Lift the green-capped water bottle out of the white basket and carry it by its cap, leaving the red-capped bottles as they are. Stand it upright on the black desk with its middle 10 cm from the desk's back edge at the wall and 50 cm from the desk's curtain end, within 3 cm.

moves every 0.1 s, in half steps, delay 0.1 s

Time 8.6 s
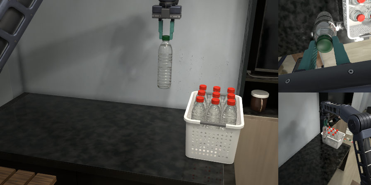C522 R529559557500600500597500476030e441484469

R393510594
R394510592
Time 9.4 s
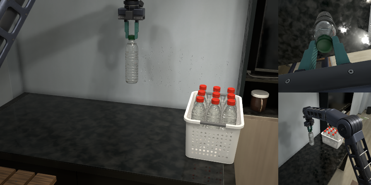C522 R493566589500600500597500476030e429486483

R397528591
R397534589
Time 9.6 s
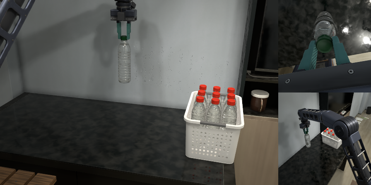C522 R486568595500600500597500476030e428487485

R397536589
R398544587
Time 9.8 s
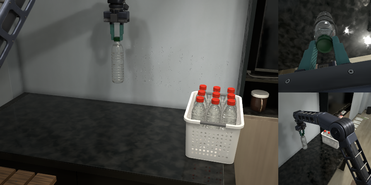C522 R478571603500600500597500476030e426489490

R400548588
R403554585
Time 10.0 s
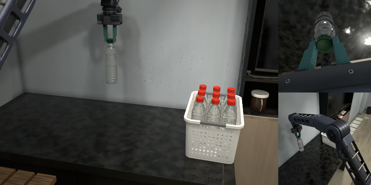C522 R467576612500600500597500476030e422494498

R407562582
R411572578
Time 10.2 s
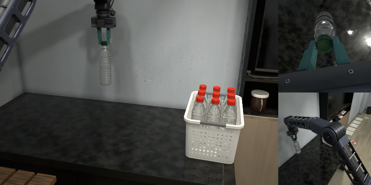C522 R461580618500600500597500476030e421496500

R416584571
R425596564
